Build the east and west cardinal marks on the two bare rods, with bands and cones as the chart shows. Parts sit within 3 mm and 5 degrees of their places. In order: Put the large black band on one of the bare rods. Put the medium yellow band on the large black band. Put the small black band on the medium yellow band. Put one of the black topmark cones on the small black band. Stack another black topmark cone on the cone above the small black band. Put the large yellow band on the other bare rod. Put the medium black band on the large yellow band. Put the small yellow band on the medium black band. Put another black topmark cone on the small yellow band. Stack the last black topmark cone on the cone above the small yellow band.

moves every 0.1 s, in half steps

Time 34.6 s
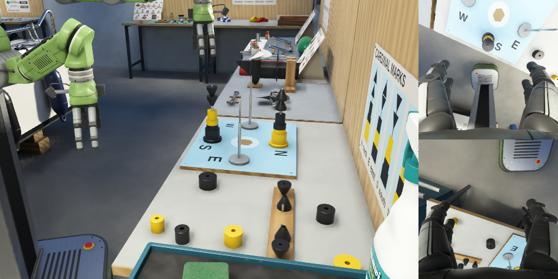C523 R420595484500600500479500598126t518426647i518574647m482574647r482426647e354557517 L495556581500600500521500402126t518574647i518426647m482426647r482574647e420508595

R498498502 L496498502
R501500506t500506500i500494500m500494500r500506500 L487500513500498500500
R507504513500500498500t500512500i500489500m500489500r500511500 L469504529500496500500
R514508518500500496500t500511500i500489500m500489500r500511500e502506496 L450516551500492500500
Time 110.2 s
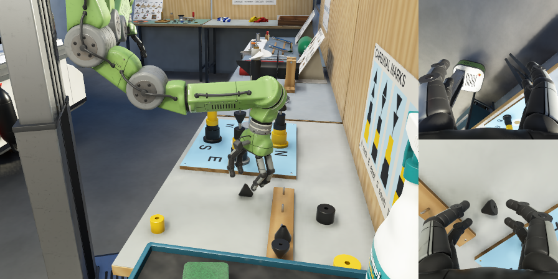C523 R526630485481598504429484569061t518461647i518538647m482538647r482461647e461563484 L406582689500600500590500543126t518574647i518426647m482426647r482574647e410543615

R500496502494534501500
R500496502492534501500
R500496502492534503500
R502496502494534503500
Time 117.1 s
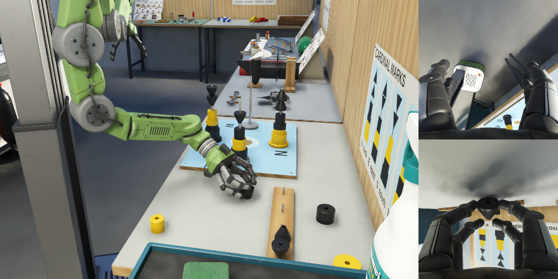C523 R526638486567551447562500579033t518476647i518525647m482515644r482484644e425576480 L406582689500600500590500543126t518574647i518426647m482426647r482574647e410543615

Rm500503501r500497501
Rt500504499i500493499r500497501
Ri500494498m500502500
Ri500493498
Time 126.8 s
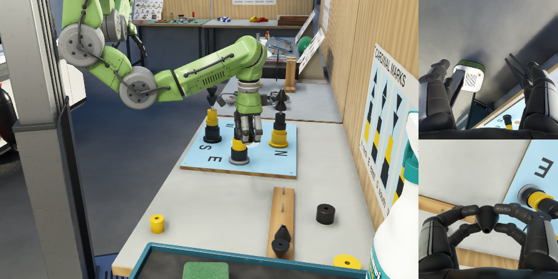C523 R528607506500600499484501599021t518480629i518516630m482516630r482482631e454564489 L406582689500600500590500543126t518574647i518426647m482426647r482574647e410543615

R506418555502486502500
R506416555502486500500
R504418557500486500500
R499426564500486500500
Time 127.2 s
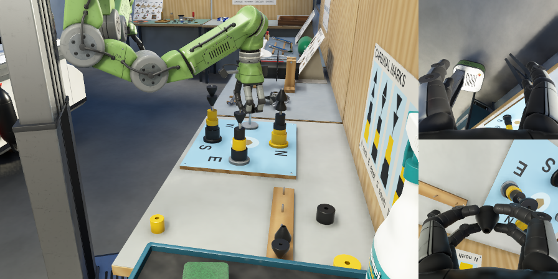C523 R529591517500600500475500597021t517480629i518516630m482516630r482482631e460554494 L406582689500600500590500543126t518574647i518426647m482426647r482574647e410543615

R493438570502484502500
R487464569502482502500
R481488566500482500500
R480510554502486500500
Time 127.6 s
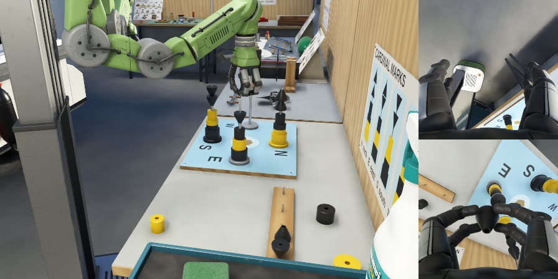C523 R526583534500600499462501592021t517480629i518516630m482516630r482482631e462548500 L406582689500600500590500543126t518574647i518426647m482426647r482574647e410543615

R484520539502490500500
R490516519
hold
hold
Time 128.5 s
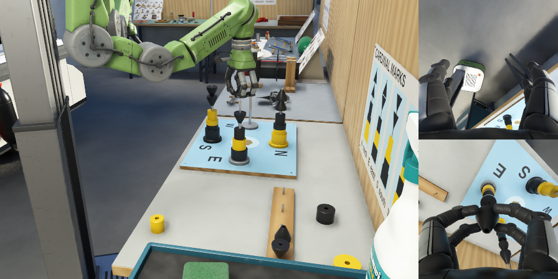C523 R524586538500600500459500591021t517480629i518516630m482516630r482482631e462551502 L406582689500600500590500543126t518574647i518426647m482426647r482574647e410543615

R496512500501500492500
R496516498e492512497
R498520498e494506497
R498524498e494506497
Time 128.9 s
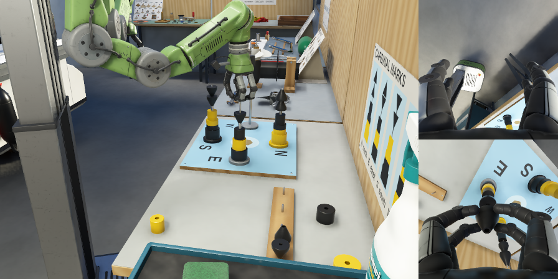C523 R524590538504600500459501591021t517480629i518516630m482516630r482482631e460554501 L406582689500600500590500543126t518574647i518426647m482426647r482574647e410542615

R498532498e492510495
R498538498
R498538498t501514492i499477486m499477484r499526481
R498528498
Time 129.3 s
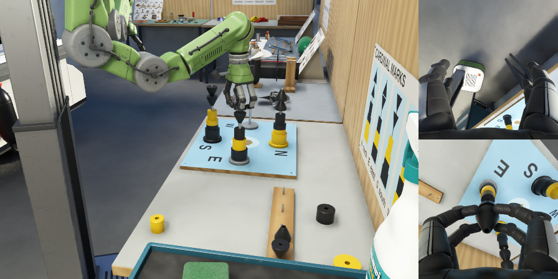C523 R524598538504600500459502591020t518480629i518516630m482516630r482482631e458557500 L406582689500600500590500543126t518574647i518426647m482426647r482574647e410543615

R498518498
hold
Ri499477486m499478485r499527482
Rt500512493i499477486m499478485r499526482
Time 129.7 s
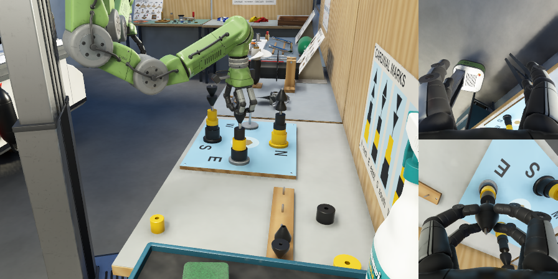C523 R524600538504600500459501591019t519481629i518516630m482515630r482481631e458558500 L406582689500600500590500543126t518574647i518426647m482426647r482574647e410543615

Ri499477486m499479485r499526482
Rt500508497i499479490m499481490r499524488
Rt500499508i499493506m499494505r499511503
Rt501474519i499524519m499524519r499481518
Rt501451517i500551517m500551517r500454516
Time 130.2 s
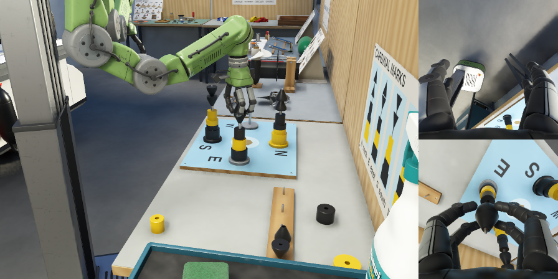C523 R524599538504600500459502591027t519475639i518518639m482517639r482481639e458558500 L406582689500600500590500543126t518574647i518426647m482426647r482574647e410543615

Rt499452508i500555508m500555508r500447508
Rt498474499m500536498
Rt499489497i500516496m500517496r500483496
Rt500496499
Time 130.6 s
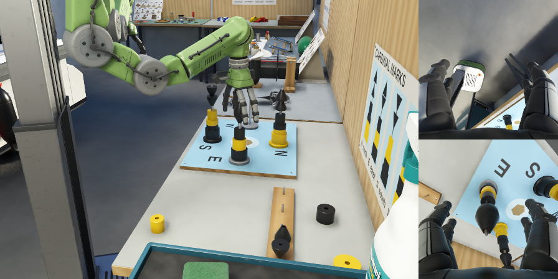C523 R524600538504600500459501591126t519428647i518572647m482572647r482428647e458558500 L406582689500600500590500543126t518574647i518426647m482426647r482574647e410543615

Rt500499500
Rt500499500i500501500m500501500
hold
R498490498t500506500i500494500m500495500r500505500
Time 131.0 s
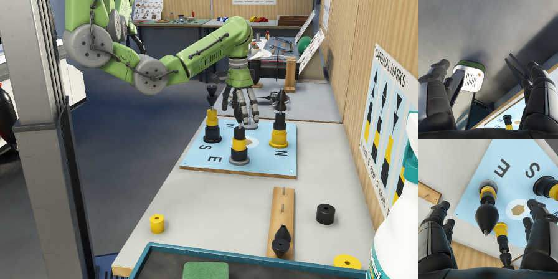C523 R524600538504600500459501591126t519426646i518574646m482574646r482427647e458558500 L406582689500600500590500543126t518574647i518426647m482426647r482574647e410543615

R498468496t500513500i500489500m500489500r500510500
R499442494500504498500i500488500m500488500r500512500
R498418486500512496500t500509500i500489500m500489500r500511500
R499408472503520494500t500505500i500488500m500489500r500511500
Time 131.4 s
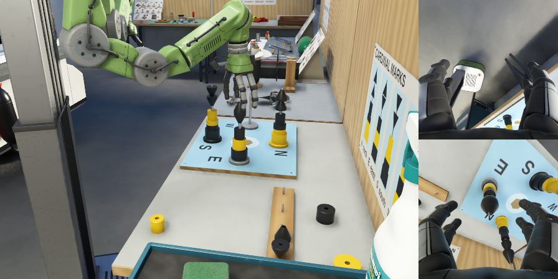C523 R524586536507600501465502593102t519441647i518559647m482559647r482441647e458553500 L406582689500600500590500543126t518574647i518426647m482426647r482574647e410543615

R499420450503526494500t500504500i500488500m500488500r500511500
R504446428503528492500t500504500i500490500m500490500r500510500
R510474407501528492500t500506500i500495500m500495500r500504500
R511496395501528494500t500508500m500497500r500503500
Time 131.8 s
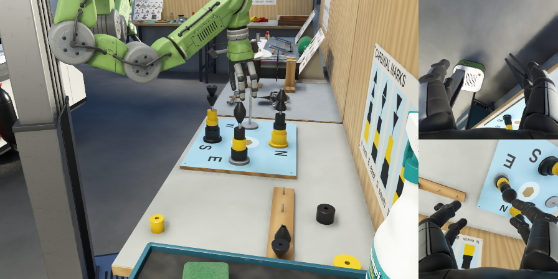C523 R526576520513599501484501599085t519447647i518548647m482549647r482451647e455549495 L406582689500600500590500543126t518574647i518426647m482426647r482574647e410543615

R514514391501528494500t500502500i500492500m500491500r500508500
R513526393499526494500t500498500i500499500m500499500r500501500
R511532395499524494500t500502500r500499500
R507536394499522494500r500498500
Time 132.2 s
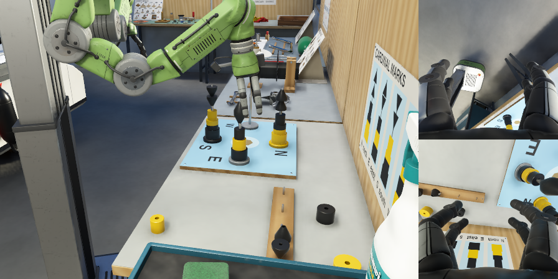C523 R529581500517599500501500600081t519449647i518546647m482546647r482453647e452555488 L406582689500600500590500543126t518574647i518426647m482426647r482574647e410543615

R505538396499522494500r500499500
R503540396499524494500
R501542398497526494500
R497546399497526494500
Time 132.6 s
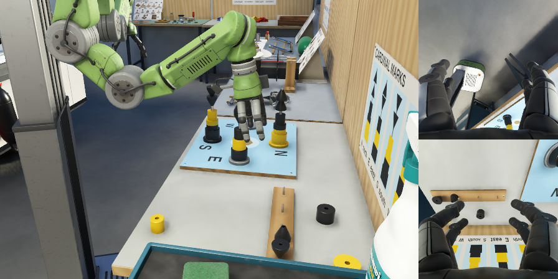C523 R530591476521598495521500598079t519452647i518547647m482547647r482453647e448562484 L406582689500600500590500543126t518574647i518426647m482426647r482574647e410543615

R495546399497526494500
R492544401497526494500
R490544400497526492500
R489546400497526492500
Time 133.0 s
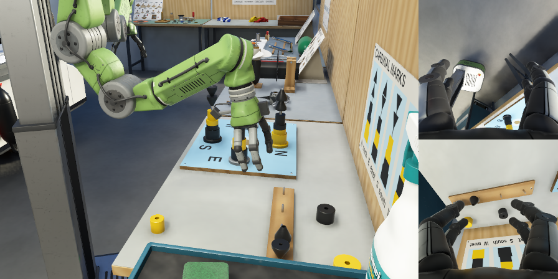C523 R529599457523597491537500593079t519452647i518547647m482547647r482453647e445567481 L406582689500600500590500543126t518574647i518426647m482426647r482574647e410543615

R487544400495526493500
R487542400494526495500
R489542398494526495500
R489542400497526494500
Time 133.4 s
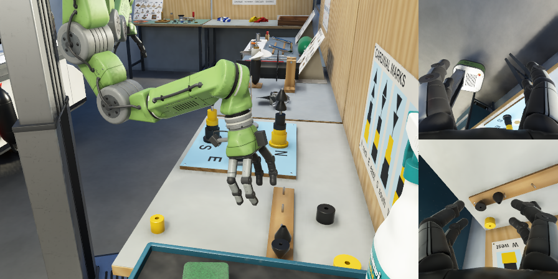C523 R527610432525595483556500583079t519452647i518547647m482547647r482453647e445570478 L406582689500600500590500543126t518574647i518426647m482426647r482574647e410543615

R488542404496524496500
R487538412496522498500
R491528433496516498500
R495516455496510498500
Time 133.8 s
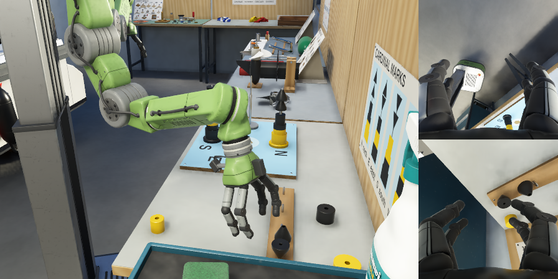C523 R524617416524595478567500574079t519452647i518547647m482547647r482453647e448571474 L406582688500600500590500543126t518574647i518426647m482426647r482574647e410543615

R496508479
R498502496498502500500
R498500502
hold
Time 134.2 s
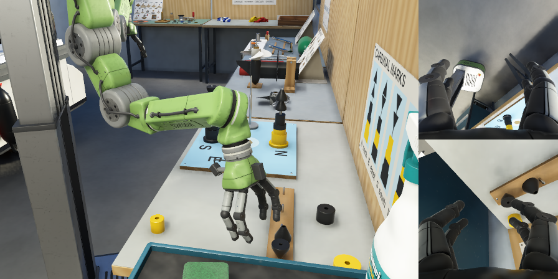C523 R524618414524594477568501573079t519452647i518547647m482547647r482453647e448571473 L406582689500600500590500543126t518574647i518426647m482426647r482574647e410543615

hold
hold
B506503508
B517508525
B529514542
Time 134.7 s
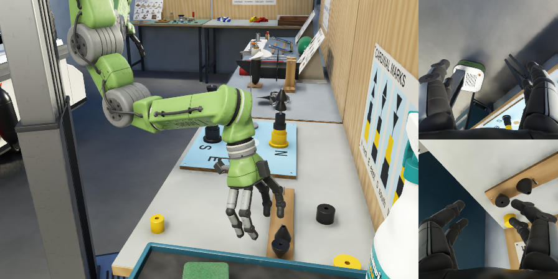C523 R529618419525594478566500575079t519452647i518547647m482547647r482453647e452571477 L402581689501600501589499546126t518574647i518426647m482426647r482574647e410543618

B536518551
B536519551
B530515542
B518509525
